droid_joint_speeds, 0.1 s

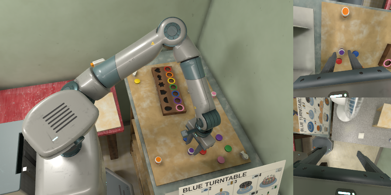R joints 14 134 11 97 138 -107 13, 344 -496 1340, 0 0 -100, 0 -100 0, 128. L joints 121 13 -128 109 -67 55 -85, 532 36 939, 0 0 -100, -28 96 0, 48. Torso joints 667. Base. Camera 167 -302 1888, 19 56 -81, 97 -24 6

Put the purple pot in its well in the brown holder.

[0.01, -0.01, 0.00, 0.02, 0.00, 0.01, 0.01, 0.00, -0.18, 0.00, 0.00, 0.00, -0.22, -0.03, 0.13, 0.62, 0.005, 0.000, 0.000, 0.00]
